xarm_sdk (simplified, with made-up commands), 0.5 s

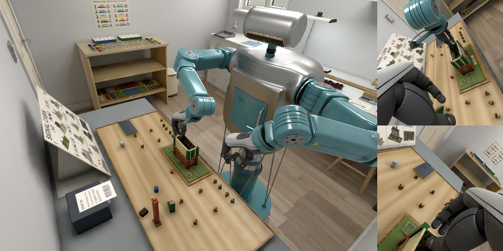R 485 -46 129, 3 -5 -100, 4 -100 5, 14, tips 15 32 125, 21 62 126, 4 61 125. L 482 264 232, 0 0 -100, -35 94 0, 12, tips 15 -27 125, 15 -66 126, 7 -43 74. Base. Camera 844 542 680, -46 -66 -59, -84 54 4
right.set_servo_cartesian([485.2, -46.5, 128.9, 177.3, -1.4, 2.4])
right.set_gripper_position(124)
right.move_thumb(14.8, 32.4, 124.6)
right.move_index(21.0, 61.5, 126.0)
right.move_middle(3.9, 61.3, 125.5)
left.set_servo_cartesian([481.5, 263.7, 232.4, -179.9, 0.2, -159.7])
left.set_gripper_position(108)
left.move_thumb(14.8, -27.4, 124.6)
left.move_index(15.3, -65.9, 125.8)
left.move_middle(6.5, -43.5, 74.3)
base.move(0.0, 0.0, 0.0)

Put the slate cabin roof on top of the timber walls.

right.set_servo_cartesian([485.2, -46.6, 148.5, 177.3, -1.3, 2.4])
right.set_gripper_position(128)
right.move_thumb(14.8, 32.1, 124.6)
right.move_index(21.0, 61.6, 126.0)
right.move_middle(3.9, 61.5, 125.5)
left.set_servo_cartesian([481.3, 263.7, 232.2, -179.9, 0.3, -159.6])
left.set_gripper_position(107)
left.move_thumb(14.9, -27.4, 124.6)
left.move_index(15.3, -66.1, 125.8)
left.move_middle(6.4, -43.6, 73.8)
